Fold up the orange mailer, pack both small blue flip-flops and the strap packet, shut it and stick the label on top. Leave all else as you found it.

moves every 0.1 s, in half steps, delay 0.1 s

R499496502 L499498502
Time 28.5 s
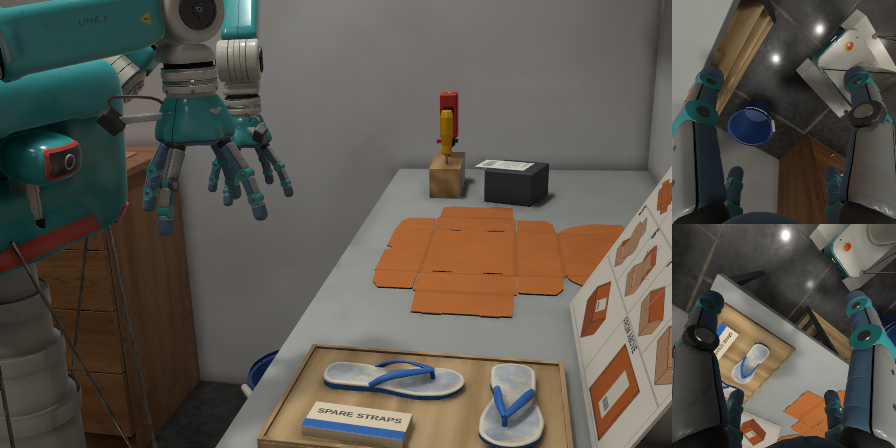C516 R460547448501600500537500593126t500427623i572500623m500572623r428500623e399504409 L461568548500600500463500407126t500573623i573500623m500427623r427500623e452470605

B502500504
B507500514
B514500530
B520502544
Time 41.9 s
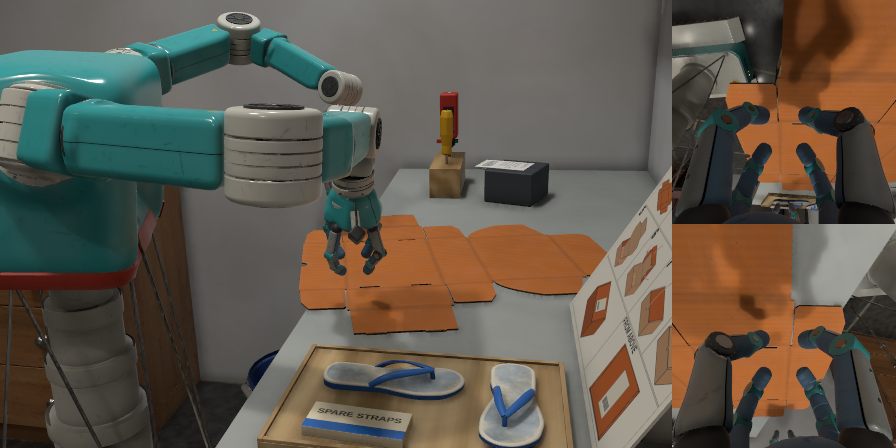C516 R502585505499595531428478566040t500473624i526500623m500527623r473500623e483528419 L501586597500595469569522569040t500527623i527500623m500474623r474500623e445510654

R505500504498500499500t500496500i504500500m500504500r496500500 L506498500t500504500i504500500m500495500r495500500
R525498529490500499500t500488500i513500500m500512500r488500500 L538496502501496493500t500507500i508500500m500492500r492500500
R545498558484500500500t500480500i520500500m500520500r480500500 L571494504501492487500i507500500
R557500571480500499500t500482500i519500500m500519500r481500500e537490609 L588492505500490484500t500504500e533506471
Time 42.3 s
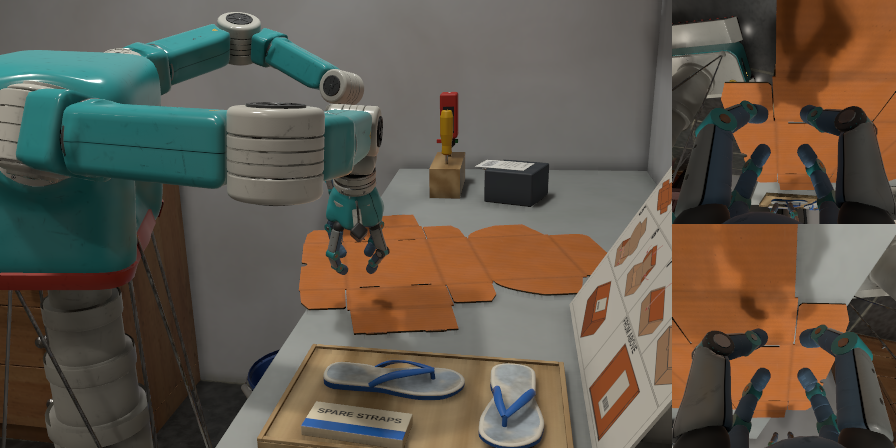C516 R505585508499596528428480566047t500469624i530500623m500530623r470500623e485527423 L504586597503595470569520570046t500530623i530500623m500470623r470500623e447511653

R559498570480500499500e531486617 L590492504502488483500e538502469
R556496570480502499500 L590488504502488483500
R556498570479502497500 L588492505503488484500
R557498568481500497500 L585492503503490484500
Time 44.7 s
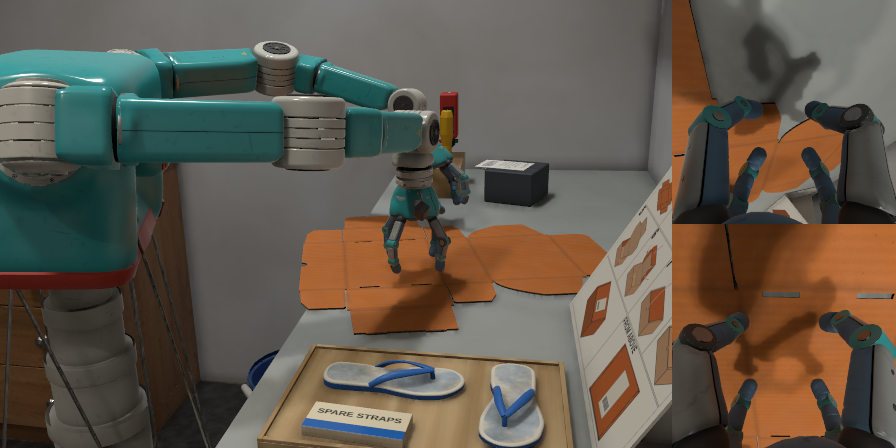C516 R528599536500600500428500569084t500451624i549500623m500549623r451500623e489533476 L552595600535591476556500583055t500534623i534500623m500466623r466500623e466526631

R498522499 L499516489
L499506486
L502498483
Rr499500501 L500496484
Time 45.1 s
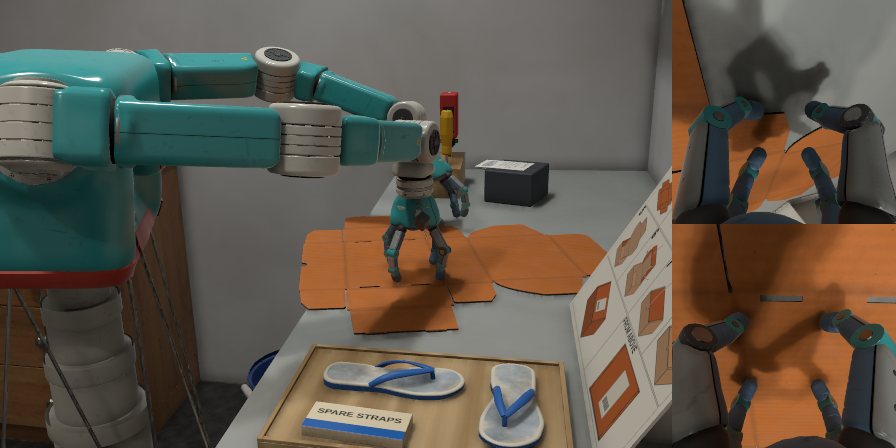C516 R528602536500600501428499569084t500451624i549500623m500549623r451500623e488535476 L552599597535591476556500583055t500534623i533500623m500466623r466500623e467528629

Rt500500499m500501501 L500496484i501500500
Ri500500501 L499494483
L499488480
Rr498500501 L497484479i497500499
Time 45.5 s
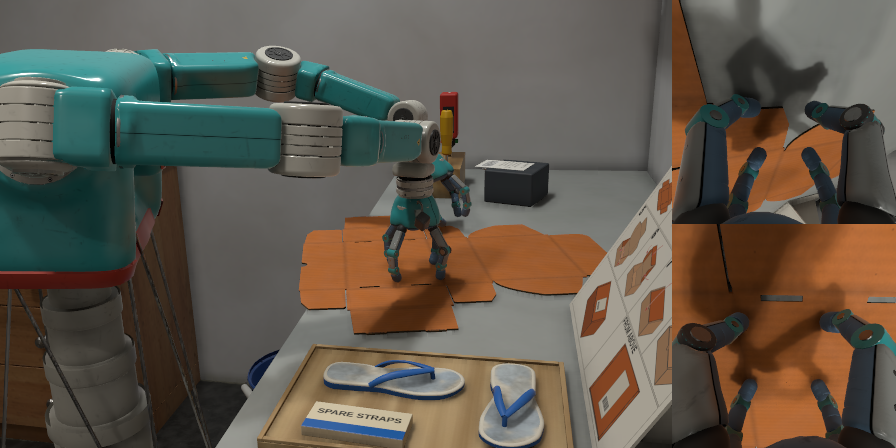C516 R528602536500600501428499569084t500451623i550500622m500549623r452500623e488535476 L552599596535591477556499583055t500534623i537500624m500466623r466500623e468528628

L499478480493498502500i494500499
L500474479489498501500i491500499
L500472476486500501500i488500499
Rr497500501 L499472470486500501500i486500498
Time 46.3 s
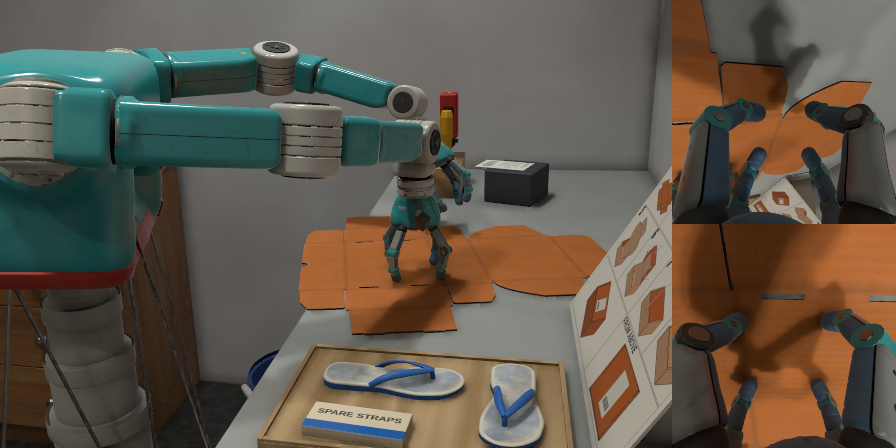C516 R528602536500600501428499569084t500451623i550500623m500549623r452500623e488535476 L552590590535588468557507582055t500534623i530500622m500466623r466500623e467525629

L501520551514506499500e498502506
L500544537504496501500i504500501e496518505
L500536518e499518502
L500514506500498500500e499508502
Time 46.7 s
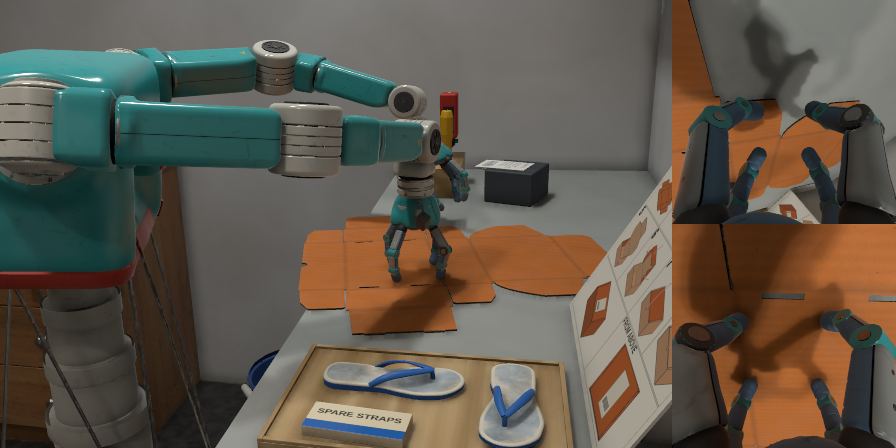C516 R528601536500600501428499569084t500451623i550500623m500549623r452500623e488535476 L552593600534590474560500580055t500534623i533500623m500466623r466500623e466526631

Rr495500501
Ri496500501
Rr495500500
Rm500503500
Rr494500500 L503500500
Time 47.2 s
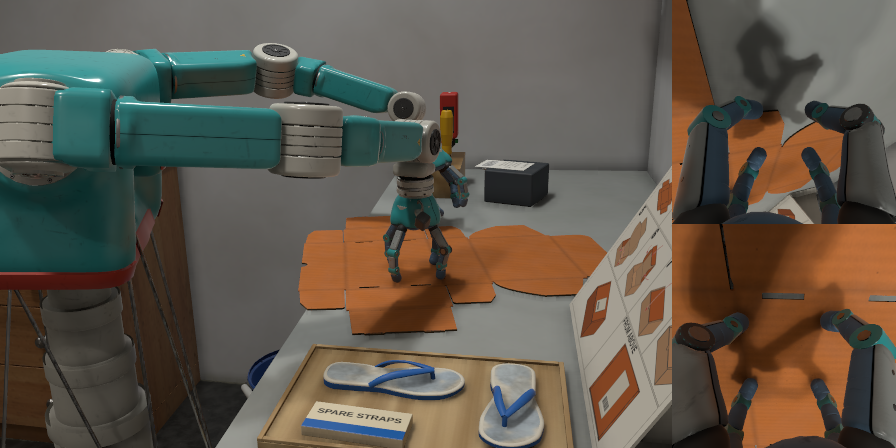C516 R528601536500600501428499569084t500451623i550500623m500549624r452500623e488535476 L552595600535590475559500581055t500534623i534500623m500466623r466500623e466527631

hold
Ri495500500 L503500500
hold
Rr494500500
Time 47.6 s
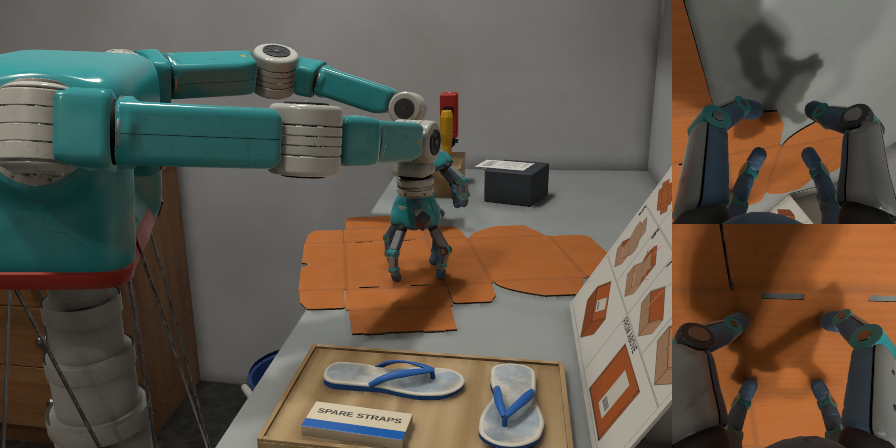C516 R528602536500600501428499569084t500451623i550500623m500549623r452500623e488535476 L552595600535590475559500581055t500534623i534500623m500466623r466500623e467527630

hold
Ri494500501r493500501 L501510496502498501500
Rr493500501 L503528487502496501500
L504530483500496500500
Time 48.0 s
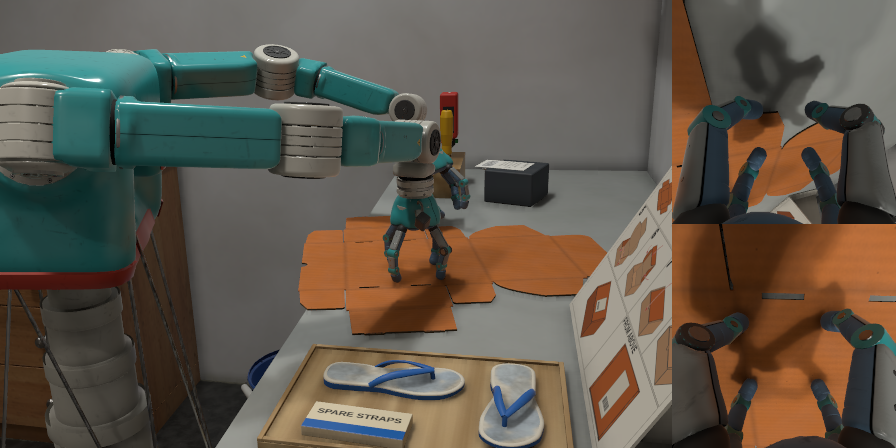C516 R528602536500600501428499569084t500451623i550500623m500549623r452500623e488535476 L553597600534591475558500581055t500534623i534500623m500466623r466500623e467527630

Rm500503501r493500500 L503514481
L502502483500498500500
Ri493500501r492500500 L502500483
Rm500504501 L502498486
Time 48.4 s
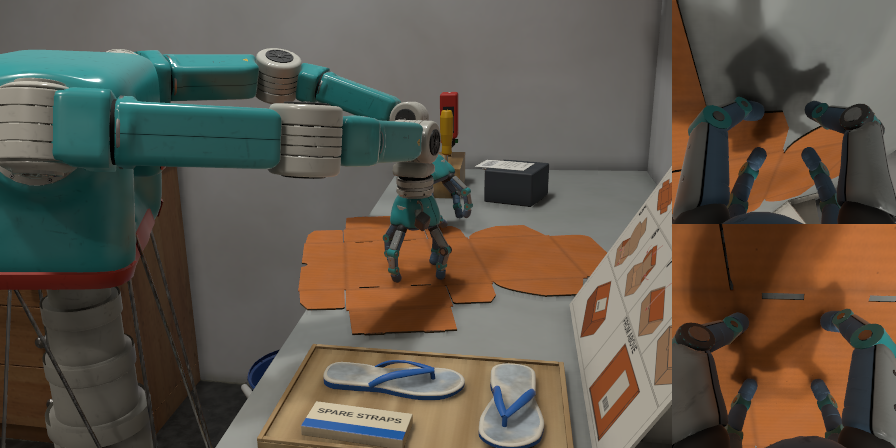C516 R528602536500600501428499569084t500451623i550500623m500549623r451500623e488535476 L553599596535591476556500583055t500534623i533500623m500466623r466500623e468529627

L500496484
L499494483
L497488482
Ri492500501 L496482480496500502500
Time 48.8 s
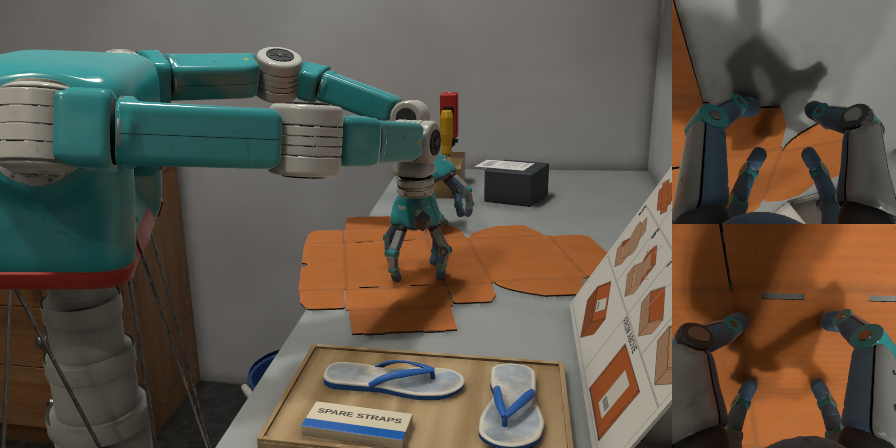C516 R528602536500600501428499569084t500451623i550500623m500549623r451500623e489535476 L554598595535591477557498582055t500534623i538500624m500466623r466500623e468528627

L499478480490500502500i494500499
Rr492500500 L500476479487500502500i492500499
L498474475486500501500i489500498
Rm500504500 L498472469486498501500i487500498
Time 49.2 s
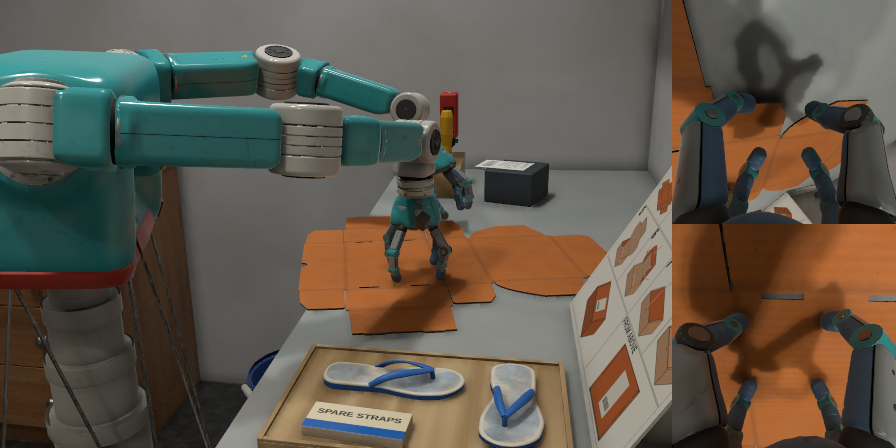C516 R528602536500600501428499570084t500451623i550500623m500549623r451500623e488535476 L553594595535590474557502582055t500534623i542500624m500466623r466500623e468527628

Ri491500500 L499474465486498501500i485500498
L500480482494504500500i486500498
Rr496500500 L504486535510512498500i496500500
L504504556514510499500i503500501e495494506
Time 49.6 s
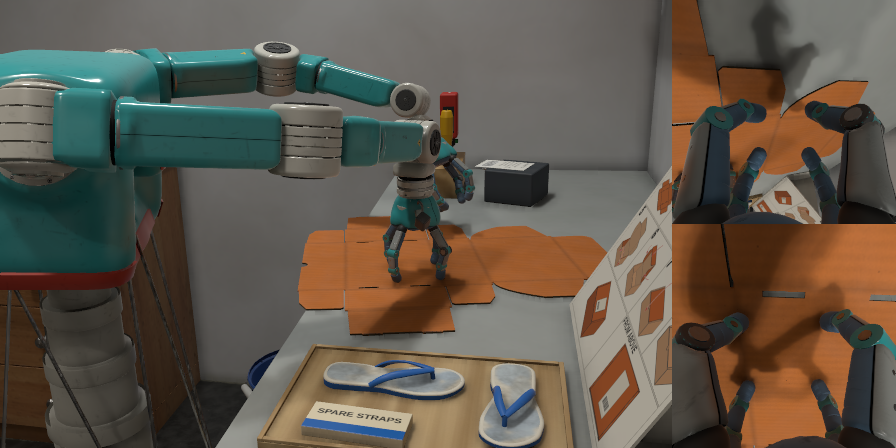C516 R528602536500600501428499569085t500451623i550500623m500550623r448500623e488535476 L553589592534589469560505580055t500534623i529500622m500466623r466500623e468526628

L502538544508500499500i505500501
Rr497500501 L500544524503494500500i504500501
Ri491500501r498500501 L499524513
Rm500503501
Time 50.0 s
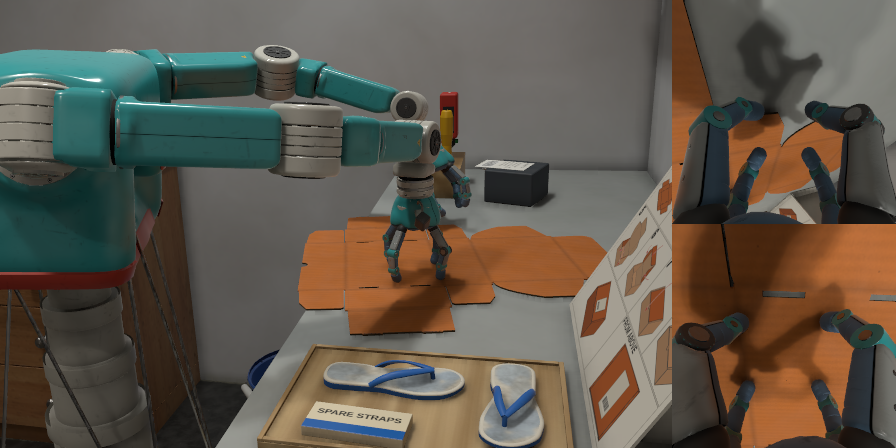C516 R528602536500600501428499569085t500451623i550500623m500550623r448500623e488535476 L553595600534590474560500580055t500534623i533500623m500466623r466500623e467527629

Rr499500501 Li501500500
hold
Rr500500501 L501506496500498500500
L505514488500494503500
Rr501500501 L505520486
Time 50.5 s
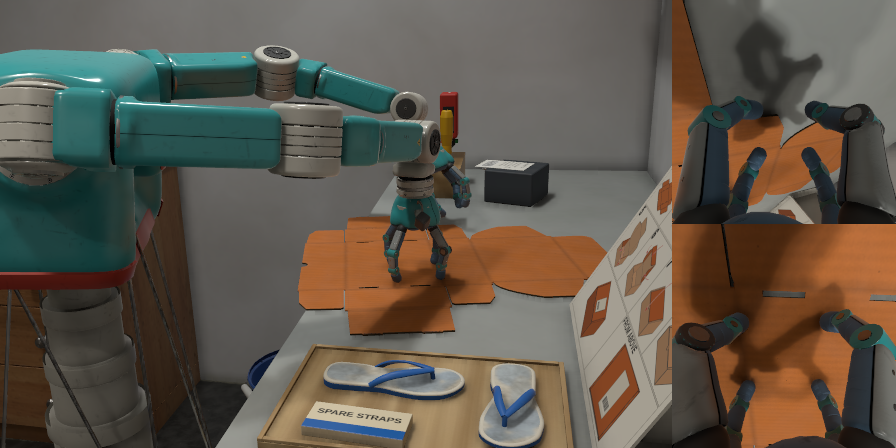C516 R528602536500600501428499569085t500451623i550500623m500550623r448500623e488535476 L553595600535590475560500580055t500534623i534500623m500466623r466500623e467528629

L504520490500498500500
Rr502500501 L501516490
L501506487
Rr503500501 L500500484
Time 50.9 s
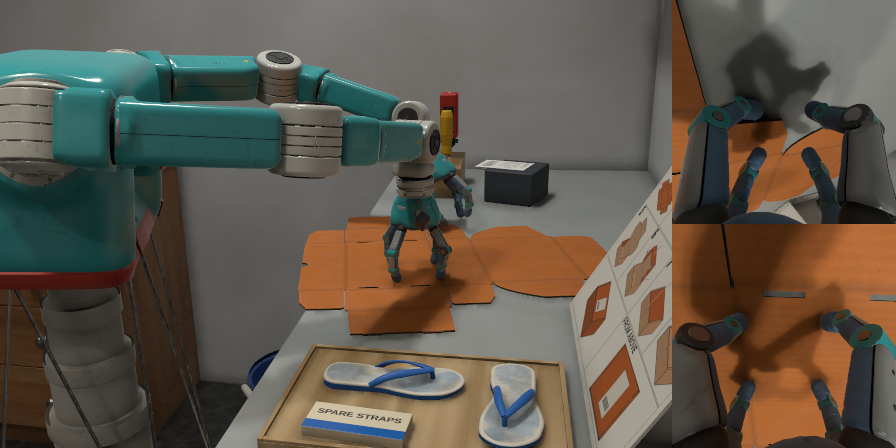C516 R528602536500600501428499569085t500451623i550500623m500549623r448500623e488535476 L554599597535591475558500582055t500534623i533500623m500466623r466500623e468530627

Rr503500500 L500500484
Rr504500500 L501498487
L501496487i501500500
Ri490500501 L500492484
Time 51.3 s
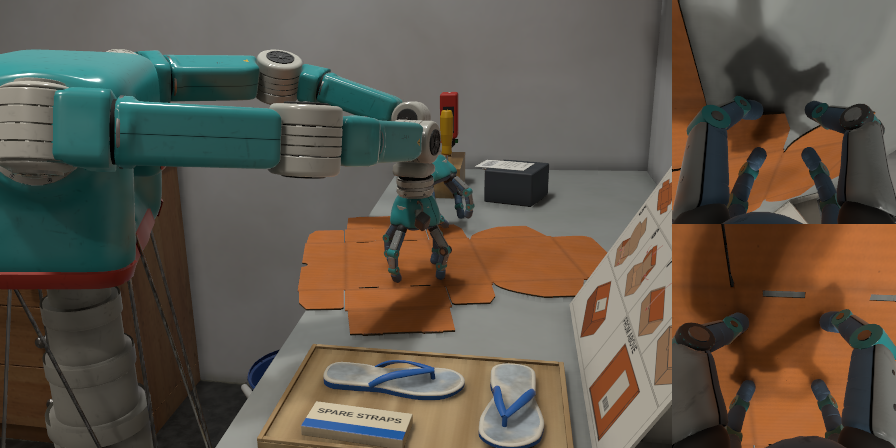C516 R528602536500600501428499569085t500451623i550500623m500550623r448500623e488535476 L554599595535591476558499582055t500534623i535500623m500466623r466500623e469530626

Rr505500501 L499488483i499500500
Rr506500501 L499482483496500502500
L499480483492500501500i496500500
Rr507500501 L499476480489500501500i494500500
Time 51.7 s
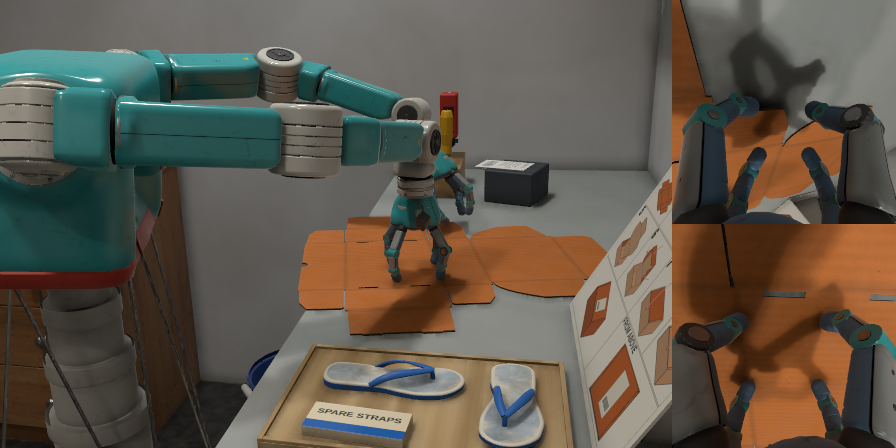C516 R528602536499600501428499569085t500451623i550500623m500550623r448500623e488535476 L554597594535591476558499581055t500534623i539500623m500466623r466500623e469528626

L498476477487498502500i493500500
Rm500502501 L500476473487498502500i492500500
Rr508500500 L499478467486500501500i491500500
L500482484494506500500e498488499
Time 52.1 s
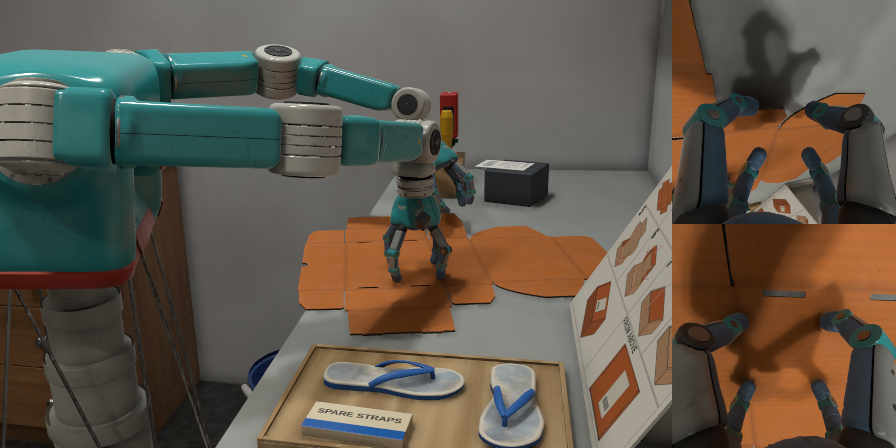C516 R528602536500600501428499569085t500451623i550500623m500550623r449500623e488535476 L554592593535589472558504582055t500534623i539500623m500466623r466500623e468527627

Ri490500500 L501490517510512498500i492500500
L506508542514510496500
Rr506500501 L503534545507500498500i498500499
Ri490500500 L499544528502494501500i503500500
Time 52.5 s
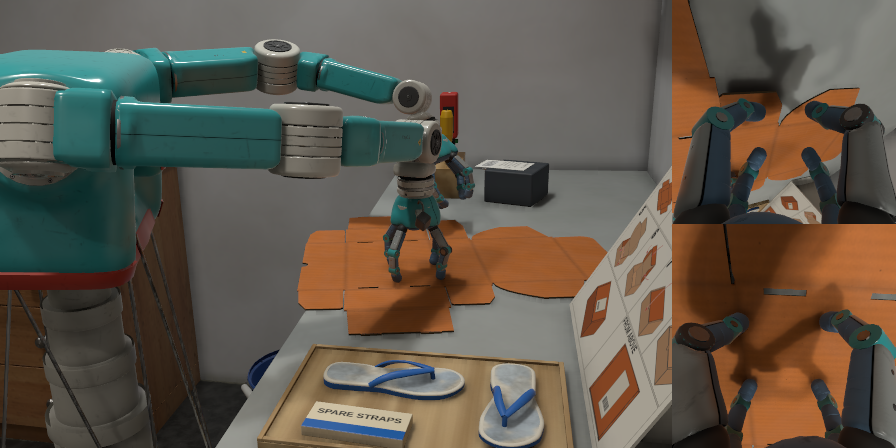C516 R528602536499600501428499569084t500451623i549500623m500549623r451500623e488535476 L554589596534590472563500578055t500534623i530500623m500466623r466500623e468525628

Rr505500501 L501524511i504500500
Li504500500
hold
hold
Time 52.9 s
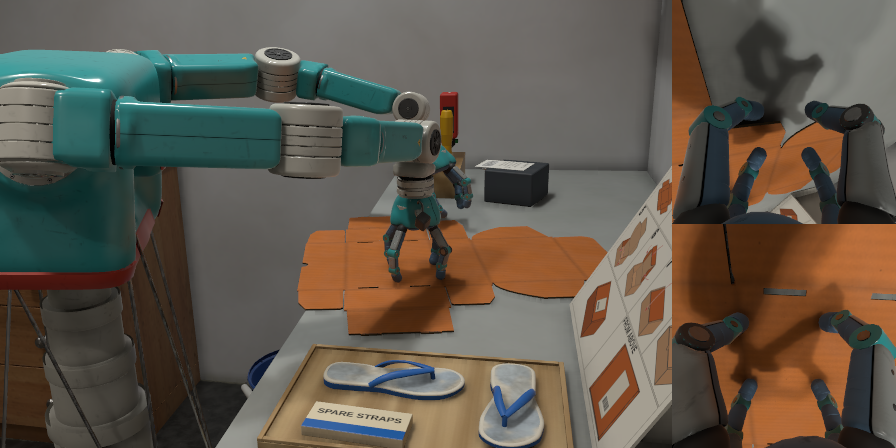C516 R528602536500600501428499569085t500451623i549500623m500549623r452500623e488535476 L554595599534590474561500579055t500534623i533500623m500466623r466500623e468528628

L503508481
Ri491500500 L504512461
Rr504500500 L504496456500504500500
L503474460500508500500
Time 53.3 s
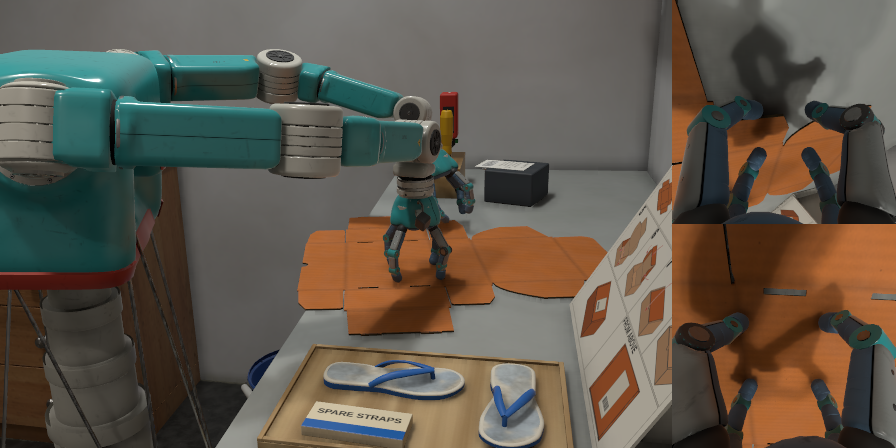C516 R528602536500600501428499569085t500451623i549500623m500549623r452500623e488535476 L554597595534590474561500579055t500534623i534500623m500466623r466500623e469529626

Rr504500501 L501462453497512500500i498500500
L500462442496516499500i495500500
Rr503500501 L498470432496516499500i492500500e510482477
Ri493500501 L499480425494516500500i489500500
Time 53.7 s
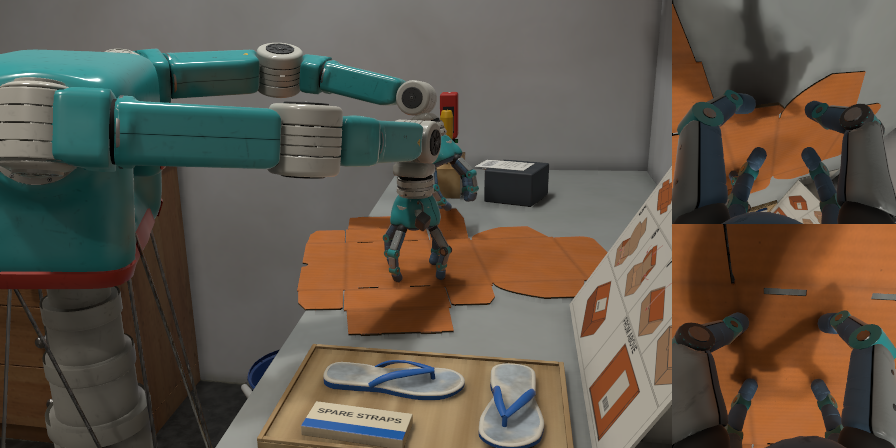C516 R528602536500600501428499569085t500451623i546500623m500550623r454500623e489535476 L555588587533590472569498573055t500534623i541500623m500466623r466500623e470526623

Ri495500501 L501492426494514500500i490500500
Ri496500501m500502500r500500501 L503492444496512499500i493500500
Rr499500501 L505504443497510497500
Ri497500501 L505516443498506499500
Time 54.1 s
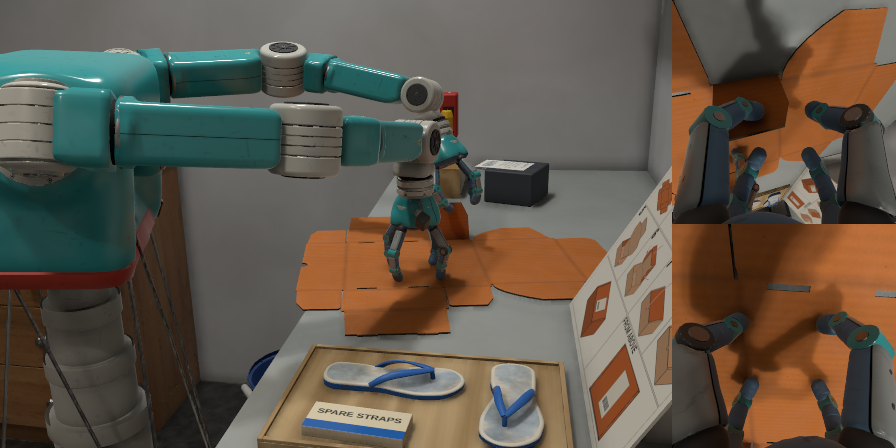C516 R528602536500600501428499569085t500451623i546500623m500550623r454500623e489535476 L555586572529589466576500565055t500534623i532500623m500466623r466500623e472525616

Rr498500501 L504528453500504500500
Ri498500501r497500501 L504534461i499500500
Ri499500501 L505540470
Rm500501501r496500501 L503540479i501500500
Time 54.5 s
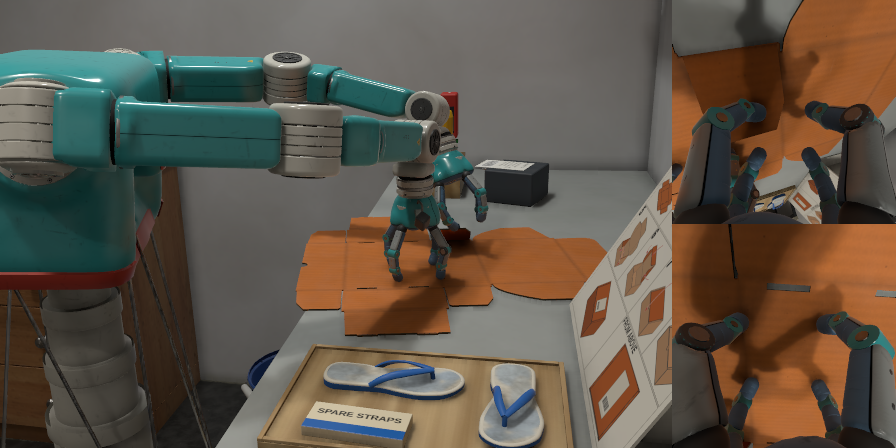C516 R528602536500600501428500569085t500451623i546500623m500550623r454500623e488535476 L555592562529589465578500563055t500534623i531500623m500466623r466500623e474529608

Ri500500501r495500501 L501526490i502500500
L500504500
Ri501500501r494500501 L499472513i503500500e498476517
Rr493500501 L500442524i503500500e498458530
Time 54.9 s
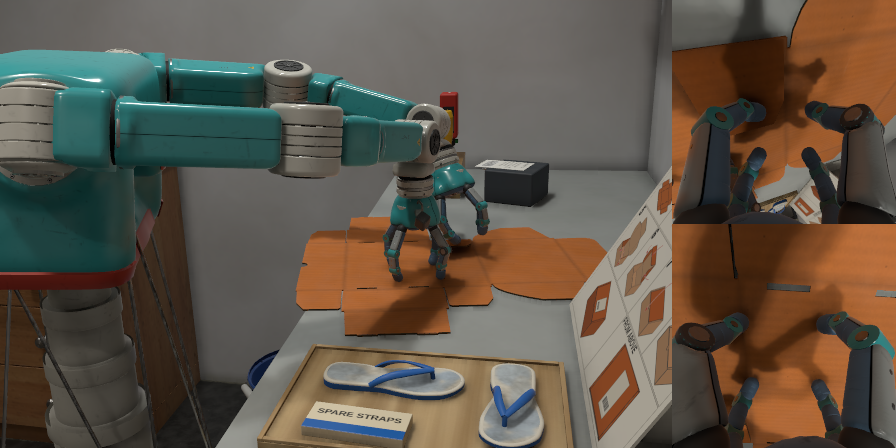C516 R528602536500600501428499569085t500451623i546500623m500550623r454500623e488535476 L555596560529589465578500563055t500534623i531500623m500466623r466500623e475533605

Ri502500501 L499426520i503500500e495450530
Ri503500501r492500500 L493428508
Rr491500500 L474444499503498497500
Ri504500501m500501500 L450468496504496493500
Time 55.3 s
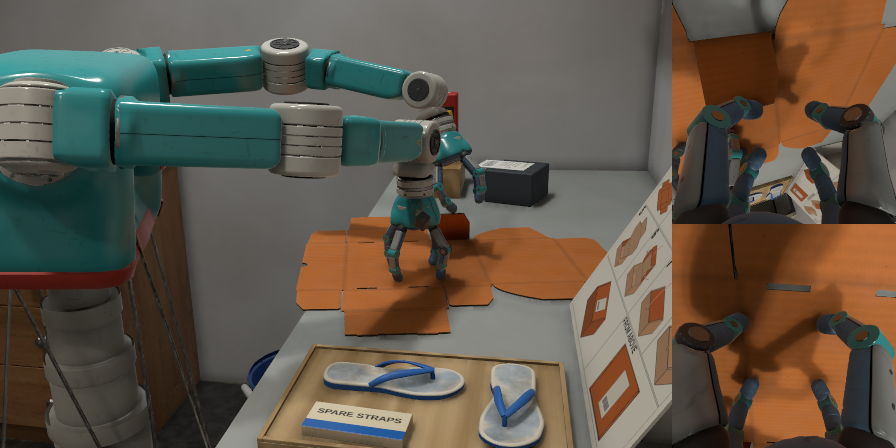C516 R528602536500600501428499569085t500451623i546500623m500550623r454500623e488535476 L555582564529589465577500563055t500534623i534500623m500466623r466500623e474523611

Rm500501500r490500500 L429492496506494490500
Ri505500501m500500501e497514503 L415510495509494487500e471438552
Rm500500501r490500500e499506504 L403518493509494487500e473434534
Ri506500500m500500501 L397518493509494487500e476446524
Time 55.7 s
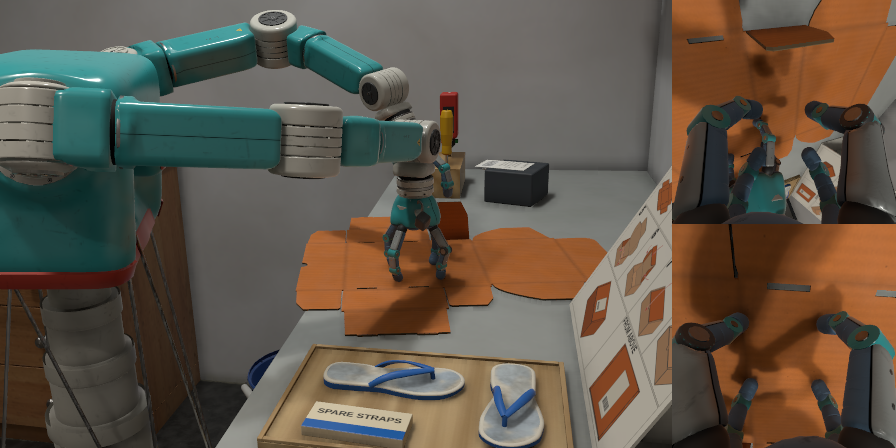C516 R528602536500600501428499569085t500451623i547500623m500550623r452500623e488535476 L538580563540588473574487566055t500534623i534500623m500466623r466500623e469510623

L399520494509492487500e480462520
Ri507500500 L400520493509492487500
Ri507500501m500499500 L400518493509492487500
Ri508500501r495500500 L402518494510492485500
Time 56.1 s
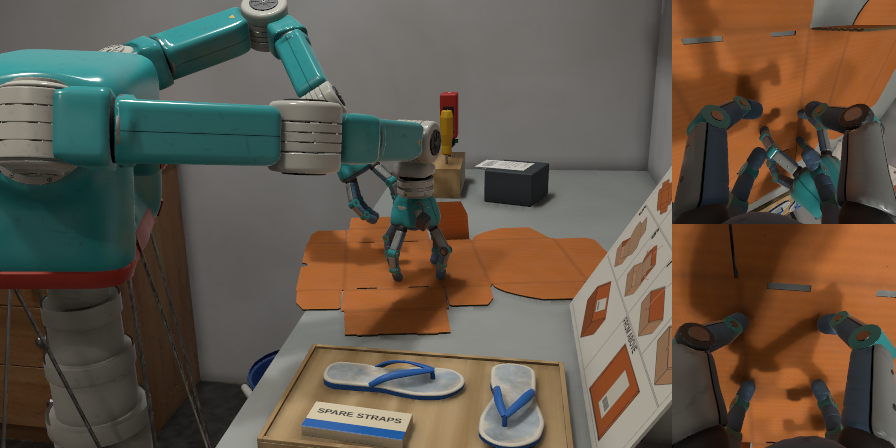C516 R528602536500600501428499569085t500451623i547500623m500550623r448500623e488534476 L516584561551584482568474569055t500534623i534500623m500466623r466500623e464502628

Rr496500500 L402516494510492485500
Ri508500501 L403516493509492484500
Ri509500501 L403518493509492484500
Rr497500501 L405518494510492485500e533538444
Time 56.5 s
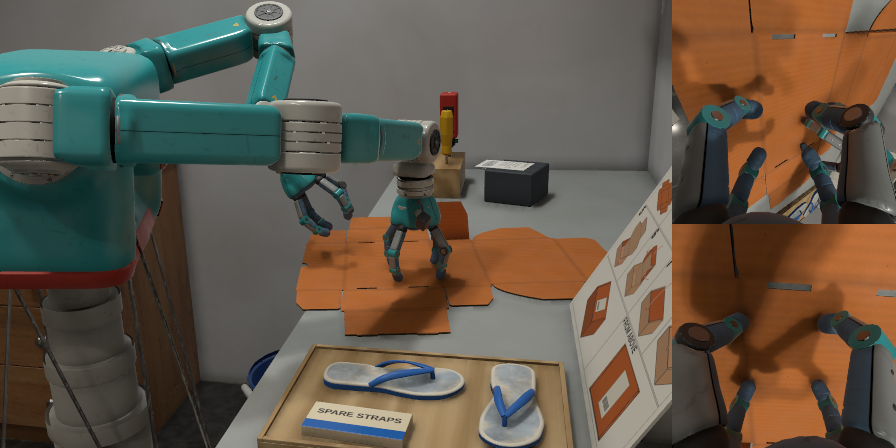C516 R528602536500600501428499569085t500451623i547500623m500550623r449500623e488534477 L497587560560579490561463570055t500534623i534500623m500466623r466500623e466507627

L417524494510494485500
Ri509500501r497500501 L437534496507494485500
Ri510500501m500499501r498500501 L467550498503496487500
Rr498500500 L491562498501498487500
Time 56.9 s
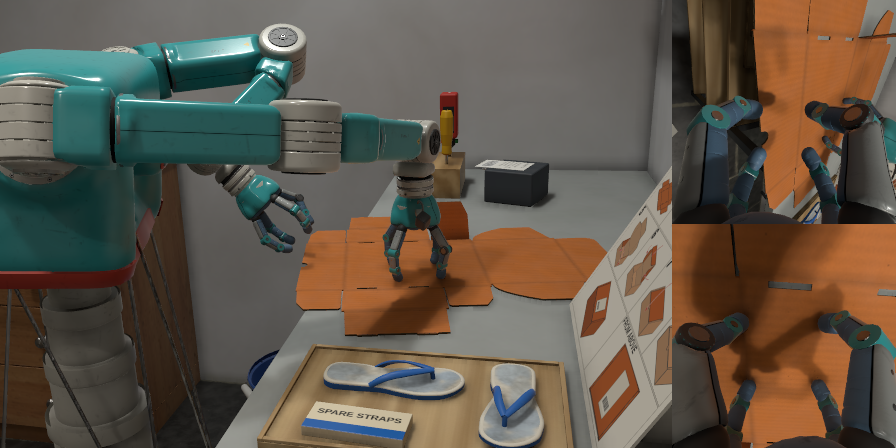C516 R528602536500600501428500569085t500451623i548500623m500550623r449500623e488534477 L478594559570571498551451570055t500534623i534500623m500466623r466500623e473518615

L503546500501500490500
Ri510500500r498500500
Ri511500500
Rr499500500 L500498500
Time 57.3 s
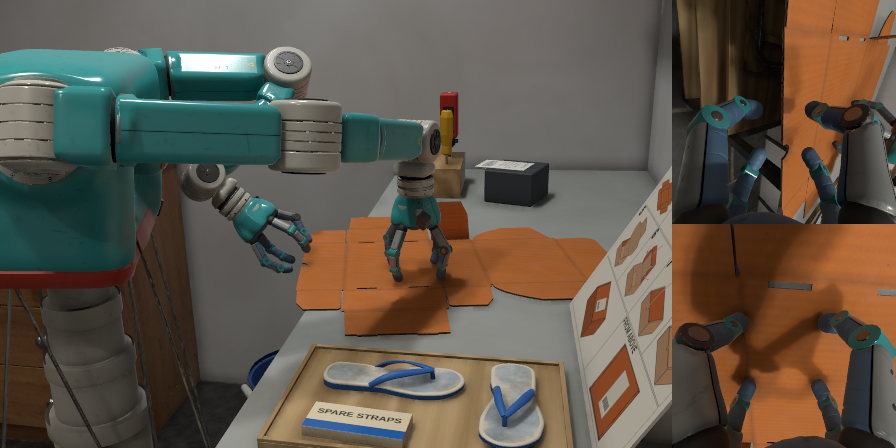C516 R528602536500600501428500569085t500451623i548500623m500549623r449500623e488534477 L478602559574567499548447570055t500534623i534500623m500466623r466500623e474529610

hold
L516500500
Ri512500500r500500501 L535504499
L545504500500502500500e498482509
L544502498e499480510
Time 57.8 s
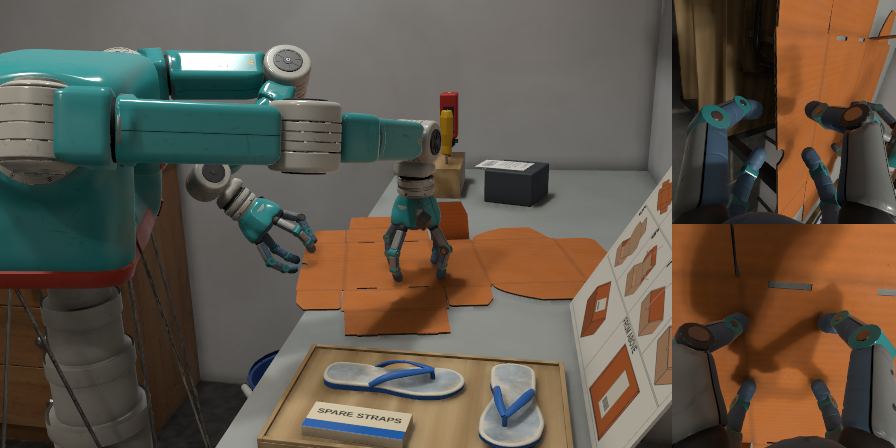C516 R528602536500600501428499569085t500451623i548500623m500549623r449500623e488534477 L481602559574567499548447570055t500534623i534500623m500466623r466500623e474527612

Ri512500500 L530482499500502503500e498468511
Rr501500501 L516456500500502506500e495448514
Ri512500500 L516444500501500511500
Rr501500500 L527444500501500517500
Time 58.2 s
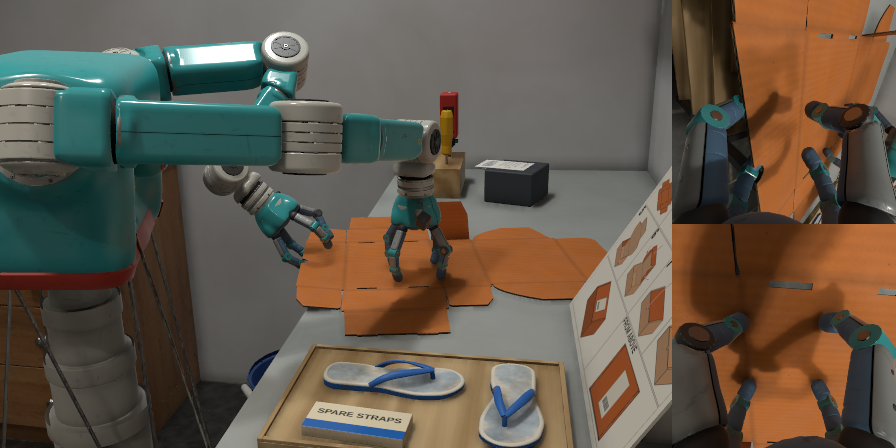C516 R528602536500600501428499569085t500451623i549500623m500549623r450500623e488534477 L488599559573568498551448569055t500534623i535500623m500465623r466500623e473520614

L538448499502500523500i498500500m500502500
Ri512500500 L547456498502500525500i497500500m500503500
L554466499502500525500m500504500
L559476499500500524500i496500499
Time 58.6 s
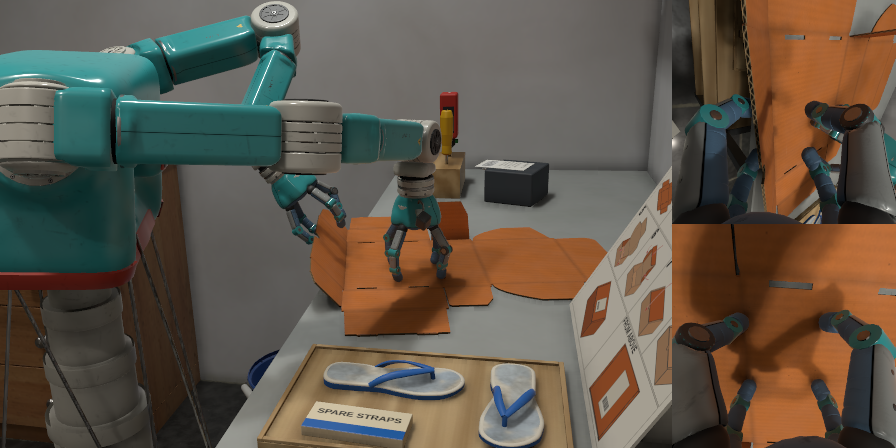C516 R528602536500600501428499569085t500451623i549500623m500549623r450500623e488534477 L495589559561580499558457569057t500534623i537500624m500463623r466500623e469505619

Rm500499501 L564488497500500516500m500505499
Ri512500500r502500501 L561502497i495500499
L552512498500500497500m500505499
L544520498499500492500m500505499
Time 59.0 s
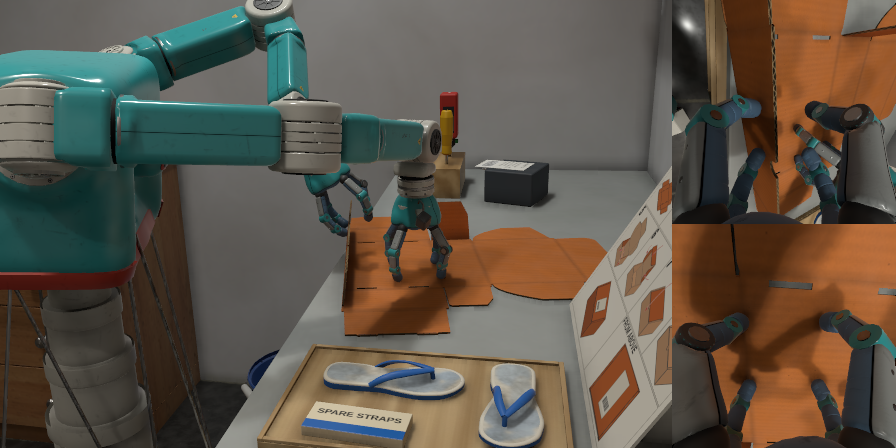C516 R528602536500600501428499569084t500451623i549500623m500549623r450500623e488534477 L507587558550586498563464569056t500534623i536500623m500464623r466500623e468502619

Rr502500500 L527516500499500492500i494500499
L513508501
Rr503500500
Ri511500499 L503502500
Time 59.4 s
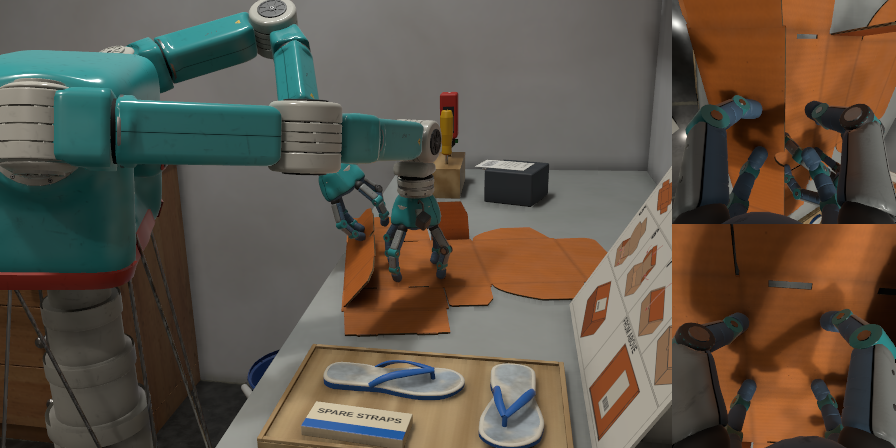C516 R528602536500600501428499569084t500451623i550500623m500549623r450500623e488534477 L513589558554584498562462569053t500534623i535500623m500468623r466500623e469505618

L489488501502500510500
Ri510500499 L475468502502500523500i496500500m500500501
Ri505500500 L473450503502500528500
Ri502500500 L479442503502500528500m500499500
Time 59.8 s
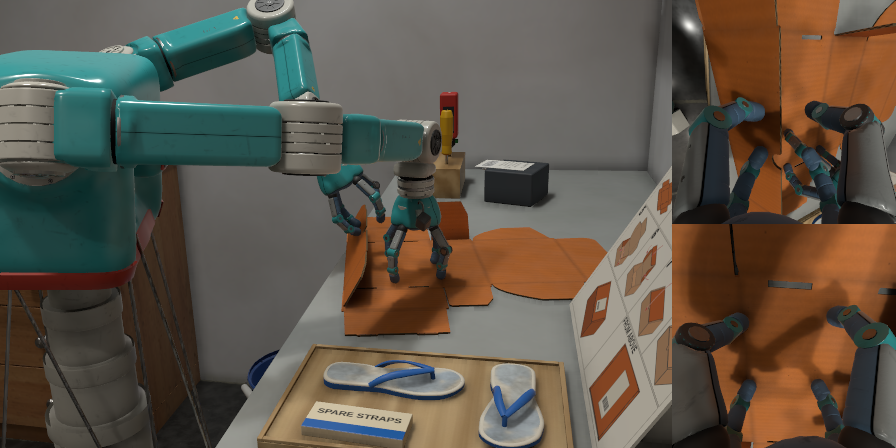C516 R528602536500600502428499569084t500451623i557500623m500549623r450500623e489534476 L510586558547588499564467569052t500534623i532500623m500468623r466500623e468501618

Ri500500501 L489458501501500520500i499500500m500499500
Ri498500501r504500501 Li501500500m500498500
Ri497500501 Li503500500
Ri495500501 L500500500
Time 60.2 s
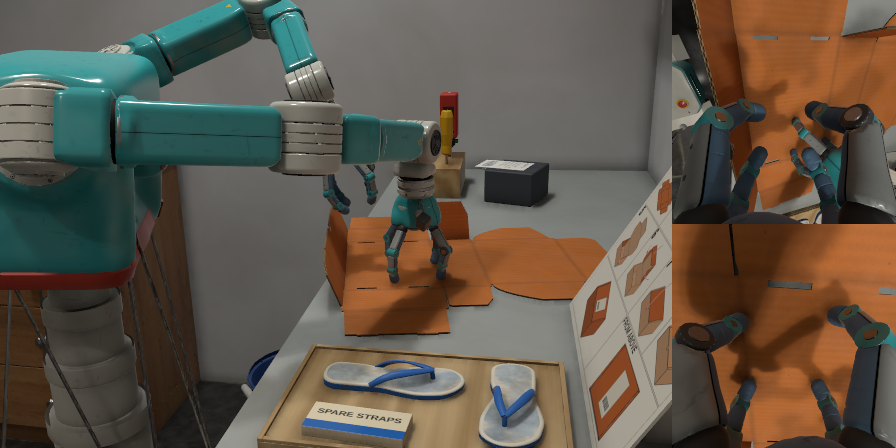C516 R528602536500600502428499569084t500451623i557500623m500549623r450500623e489535476 L506578558534594499568476569053t500534623i531500623m500467623r466500623e466495620

Ri494500501
Ri492500501
Ri490500501 L500496500i501500500
R495520496i489500501r505500500 L496478510e489482509
